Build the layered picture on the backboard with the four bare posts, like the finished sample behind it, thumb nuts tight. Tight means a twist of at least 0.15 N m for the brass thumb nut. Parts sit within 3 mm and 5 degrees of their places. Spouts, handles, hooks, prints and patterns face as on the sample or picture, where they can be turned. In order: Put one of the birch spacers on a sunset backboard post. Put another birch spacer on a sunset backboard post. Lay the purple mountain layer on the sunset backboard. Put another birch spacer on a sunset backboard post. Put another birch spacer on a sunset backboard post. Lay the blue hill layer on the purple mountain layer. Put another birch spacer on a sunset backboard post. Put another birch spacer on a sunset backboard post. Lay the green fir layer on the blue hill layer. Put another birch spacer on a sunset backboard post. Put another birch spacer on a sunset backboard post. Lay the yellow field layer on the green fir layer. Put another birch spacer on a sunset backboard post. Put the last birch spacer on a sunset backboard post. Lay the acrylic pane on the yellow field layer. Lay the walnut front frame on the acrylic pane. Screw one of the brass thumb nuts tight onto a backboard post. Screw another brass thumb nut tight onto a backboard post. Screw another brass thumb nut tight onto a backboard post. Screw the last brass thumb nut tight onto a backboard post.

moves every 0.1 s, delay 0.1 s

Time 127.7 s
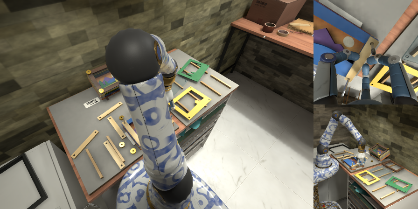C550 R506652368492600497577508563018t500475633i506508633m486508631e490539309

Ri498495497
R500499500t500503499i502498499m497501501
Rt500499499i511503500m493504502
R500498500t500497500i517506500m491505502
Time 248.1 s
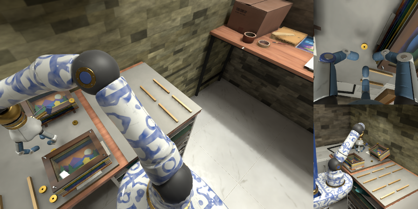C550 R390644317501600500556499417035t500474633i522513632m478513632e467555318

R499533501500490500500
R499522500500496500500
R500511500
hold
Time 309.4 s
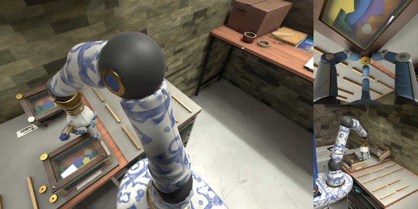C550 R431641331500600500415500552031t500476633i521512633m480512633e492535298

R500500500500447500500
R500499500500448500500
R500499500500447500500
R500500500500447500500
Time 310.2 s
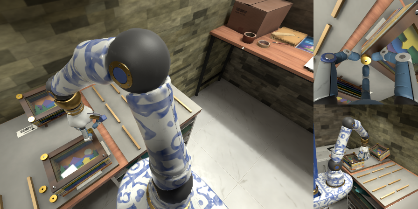C550 R432641331501600499453500412031t500476633i521512633m480512633e494535301

R500500500500447500500
R500500500500447500500
R500500500500448500500e506502510
R500500500499448500500
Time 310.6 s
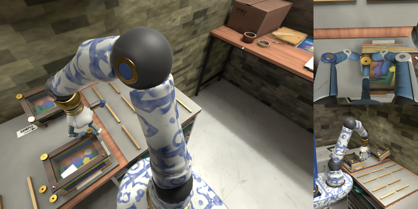C550 R431641331501600500532499405031t500476633i521512633m480512633e496536305

R501500500499449500500t500503500i497499500m502498500
R500500500500458501500t500506500i495497500m504497500
R500500500500470501500
R500501500500484500500t500504500i495497500m504498500
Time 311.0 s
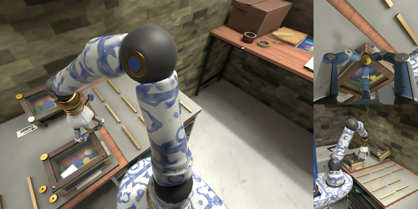C550 R431641331501600500582499443023t500481633i517510633m483510633e497537308

R500501500500497500500t500499500i495497500m502499500
R500501500500511500500t500500499i498499499m502499499
R500501500500524500500t500502498i496497496m505498497
R500500500500537500500t500505497i494497494m507496495
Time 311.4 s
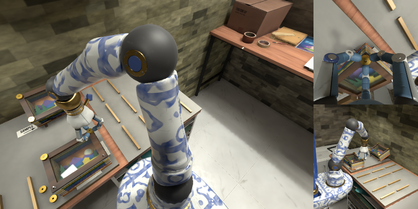C550 R431641331501600500574499432021t500481632i516509633m484509632e497537308

R500500500500548500500i493497495
R500500500500553500500
R500500500500553500500
R499500500500553499500
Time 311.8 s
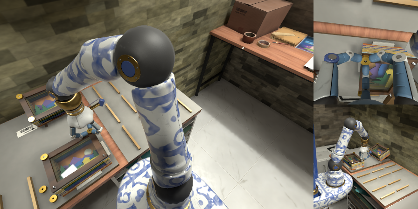C550 R432641331500600499506499400019t500482632i515508632m485509631e495536304

R499500500500553499500
R500500501500552500500m505496497
R500500501500553500500
R500500501500553500500
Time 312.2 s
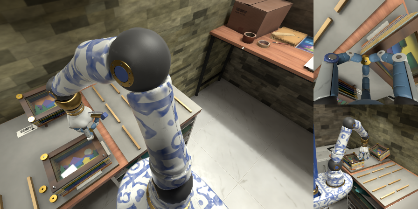C550 R431641331500600499431500427019t500482632i515508632m485509631e493535301

R500500500500553500500
R500500500500553499500
R500500500500553499500
R500500500500553500500
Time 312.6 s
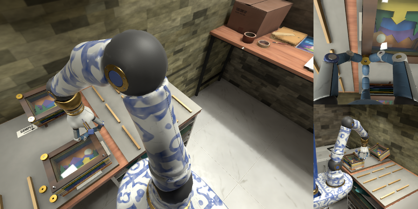C550 R431641331501600499400501500019t500482632i515508632m485509631e492535299

R500500500500554500500
R500500501500553500500
R500500500500552500500
R500500500500553500500
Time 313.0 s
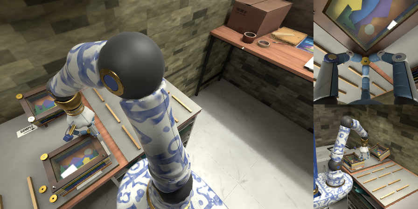C550 R431641331500600500432500573019t500482632i515508632m485509632e491535297

R500500500500553500500
R500500500500553500500i493498497m505495497
R500500500500553500500
R500500500500553500500
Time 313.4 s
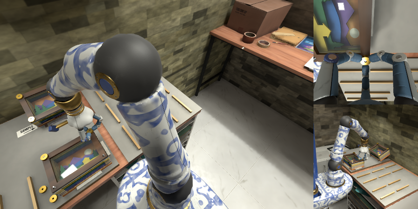C550 R431641331500600500507500600019t500482632i515508632m484508632e490535295

R500500500500553500500
R500500500500553500500
R500500499500552499500
R500501499500552499500
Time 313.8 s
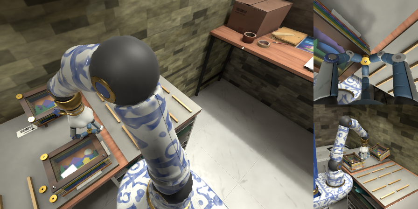C550 R431641331501600500577500564019t500482632i515509632m484508632e489535294

R500501500500553500500
R500500500500553500500
R500500499500551499500
R499500499500542499500
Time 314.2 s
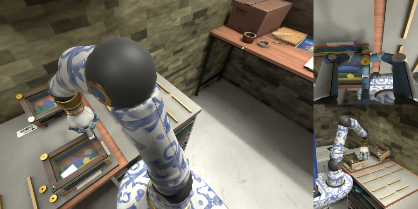C550 R432641331501600499599499489019t500482632i515509632m484508632e488535293

R499500500501530500500
R500501500501516500500
R500501500500505500500
hold
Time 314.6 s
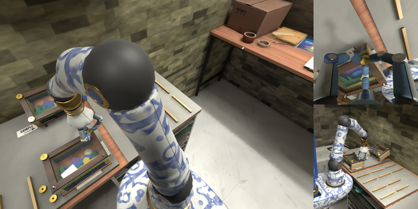C550 R432641331501600500592499461019t500482632i515509632m484508632e488535292

hold
R499500500t500502499i497498498m503498498
R499499500500498500500t500501500i499500500m501500500
R500499500500489500500t500499500i501500500m499500500
R500499500500477500500t500498500i501501500m499500500
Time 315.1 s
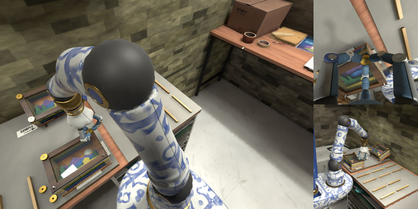C550 R431641331501600500594499465021t500482632i516509633m483509632e488535292

R500500500500463500500t500497500i502501500m498501500
R500500500500452500500t500497500m498501500
R500500500500448500500t500497500i503501500m497502500
R500500500500448500500i503502500m498502500
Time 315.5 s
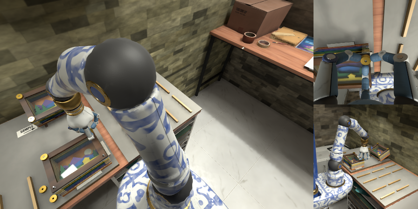C550 R431641331501600500597499525026t500478632i517510633m481509632e488535293

R500500500500447500500
R500499500500447500500t500499501i502501500
R500499500500447500500m500501500
R500500500499447500500
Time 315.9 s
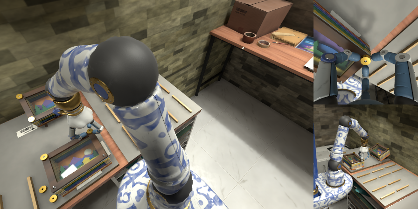C550 R431641331501600500549499587030t500477632i520512633m480511632e489535294

R500500500499447500500
R500500500500448500500
R501500500500447500500
R500500500500447500500
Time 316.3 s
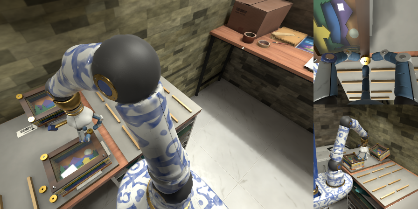C550 R431641331501600500470500595031t500476633i521512633m480512633e490535296

R500500500499447500500e504500507
R500500500499448500500
R500500500500447500500
R500500499500446500500
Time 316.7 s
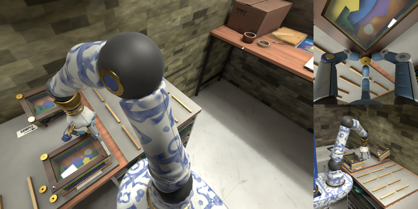C550 R431641331501600500410501544031t500476633i521512633m480512633e492535298

R500500500500447500500
R500500501499448500500
R500500500499448500500
R500499500500447500500
